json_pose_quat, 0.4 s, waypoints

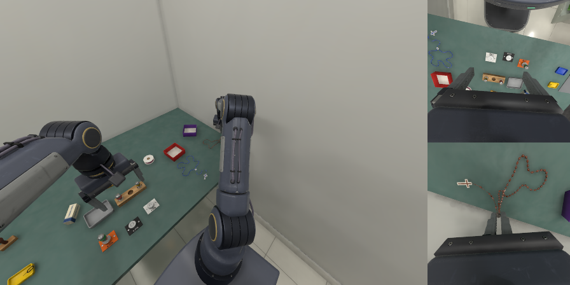R 401 -658 72, 8 -19 -98, 93 38 0, 9. L 373 -62 242, 0 0 -100, 0 100 0, 110. Camera 22 -67 658, 44 -57 -70, -79 -61 0
{"right": {"position": [0.401, -0.658, 0.072], "rotation": [0.084, 0.554, 0.826, -0.056], "gripper": 0.009}, "left": {"position": [0.373, -0.062, 0.242], "rotation": [0.000, 0.000, -1.000, -0.001], "gripper": 0.110}}

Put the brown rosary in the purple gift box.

{"right": {"position": [0.402, -0.655, 0.236], "rotation": [0.154, 0.507, 0.843, -0.094], "gripper": 0.007}, "left": {"rotation": [0.000, 0.000, -1.000, 0.000]}}
